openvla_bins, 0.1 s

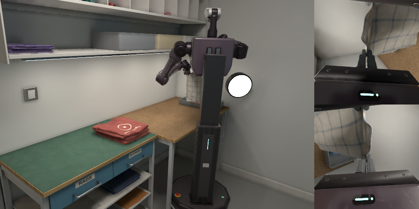R 430 -304 2311, 31 27 91, 22 -95 21, 3. L 325 -321 2351, 31 26 91, -22 95 -20, 4. Base. Camera 1517, 3 -96 -28

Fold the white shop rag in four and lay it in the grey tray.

128 136 131 128 128 128 3 128 136 131 128 128 128 8 128 128 128
